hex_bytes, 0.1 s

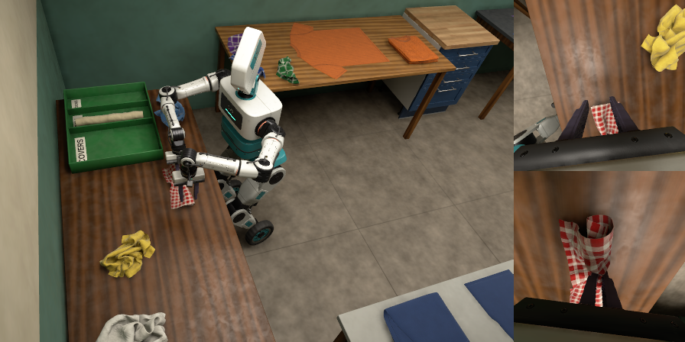R -180 1588 1300, 10 94 -33, 96 0 29, 11. L -124 1453 1102, 0 100 0, -95 0 -31, 50. Base. Camera 1606, 9 74 66, 99 -12 0

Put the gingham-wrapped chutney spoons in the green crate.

800800800800800800F398008008008008008009B7800800800
